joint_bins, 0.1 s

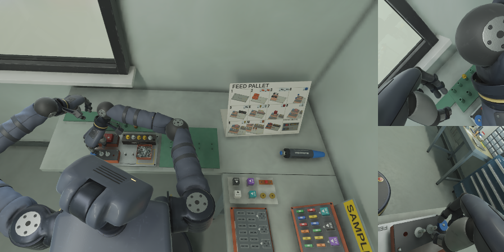R joints 79 -2 -85 69 110 -73 -67, 444 162 99, 4 1 -100, -66 75 -2, 9, tips 15 30 124, 15 64 125, 6 44 73, -10 41 65, -21 39 59. L joints 89 58 -78 112 71 -66 35, 560 201 227, 8 -3 -100, -92 37 -8, 24, tips 16 -27 125, 24 -66 125, 6 -66 126, -10 -40 66, -21 -39 60. Torso joints 680. Camera -82 -153 1062, 54 -10 -84, -11 -99 5

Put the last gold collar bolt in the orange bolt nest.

130 139 128 134 132 125 124 24 128 128 128 128 128 128 128 128 128 128 128 128 128 128 128 126 124 127 124 125 130 128 64 128 128 128 128 128 128 128 128 128 128 128 128 128 128 128 128
